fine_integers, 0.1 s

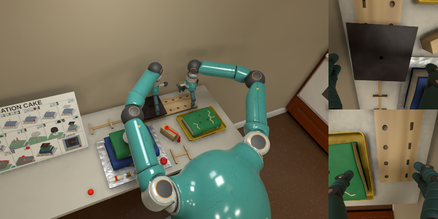R 564 -225 107, 0 -1 -100, 100 -9 1, 117, tips 0 -68 146, 12 66 147, -12 66 147. L 612 -20 111, -1 1 -100, -99 12 1, 126, tips 0 89 137, 12 -88 138, -12 -88 138. Base. Camera -171 463 1133, 52 -39 -76, -48 -87 11
56413,-22544,10654,23048,21144,-108,11682,0,-6777,14551,1151,6615,14655,-1152,6616,14653,61228,-2038,11094,20825,-23513,-200,12610,0,8901,13697,1151,-8798,13770,-1151,-8813,13767,0,0,0

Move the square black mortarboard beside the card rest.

56394,-22517,10664,23051,21146,-102,11701,0,-6767,14501,1152,6623,14633,-1151,6620,14629,61656,-2433,10591,20854,-23537,-98,12610,0,8938,13667,1152,-8805,13761,-1152,-8819,13758,0,-1,-1
